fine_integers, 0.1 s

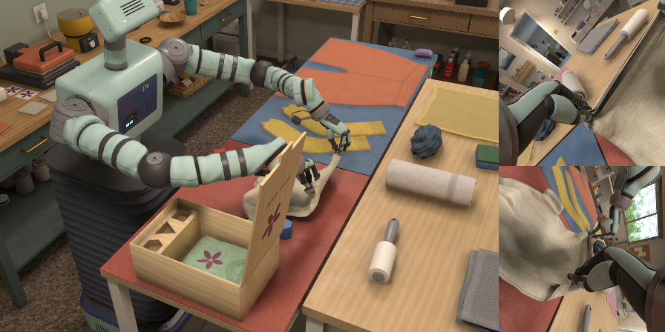R 673 -1 108, 36 8 -93, 3 99 10, 0, tips 12 34 105, 19 40 105, 3 39 106. L 674 202 105, 14 0 -99, -99 1 -14, 0, tips 12 -33 105, 19 -43 106, 3 -41 104. Base. Camera 1076 -1083 1004, -39 71 -58, 89 46 -3
67347,-97,10751,701,27756,1258,0,1178,3418,10451,1868,3992,10478,317,3911,10572,67449,20198,10513,-21301,21619,-1526,0,1192,-3312,10529,1882,-4312,10583,305,-4074,10432,0,0,0

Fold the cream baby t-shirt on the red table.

68480,-149,8576,1278,27472,1141,45,1760,6987,8269,1336,1627,8993,533,2589,9788,68515,20160,8324,-21487,21244,-1679,0,1760,-7099,8278,1484,-1809,9113,458,-2976,9770,-2,-3,3
